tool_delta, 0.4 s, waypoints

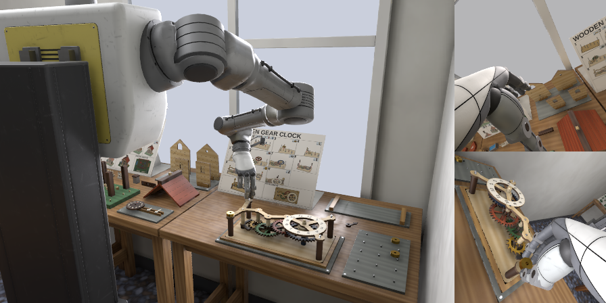R 65 501 1146, -1 100 0, 9 0 -100, 16, tips 16 33 134, 26 66 135, 6 64 135, -11 47 60. L -286 237 1386, 0 100 0, -33 0 -94, 104, tips 9 10 133, 25 -112 135, 6 -113 135, -11 -113 131. Base. Camera 607, -1 29 96, 100 2 0

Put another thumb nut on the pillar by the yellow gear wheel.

R500501506500500500485t501511497i499492497m500498499r500499500 L500500500 B500500500
